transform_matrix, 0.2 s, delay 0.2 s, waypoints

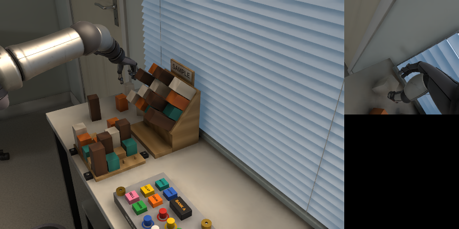R 586 171 819, 0 0 -100, 98 19 0, 47, tips 13 9 104, 20 69 105, 5 69 106, -8 34 55. Base. Camera 49 -951 1390, 48 71 -51, 83 -56 0
matrix: -0.185 0.983 -0.003 0.586 0.983 0.185 0.001 0.171 0.002 -0.003 -1.000 0.819; gripper: 0.047; thumb: 0.013 0.009 0.104; index: 0.020 0.069 0.105; middle: 0.005 0.069 0.106; ring: -0.008 0.034 0.055
base: 0.000 0.000 0.000

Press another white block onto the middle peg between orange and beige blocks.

matrix: -0.185 0.983 -0.003 0.586 0.983 0.185 0.001 0.171 0.001 -0.003 -1.000 0.809; ring: -0.009 0.034 0.054
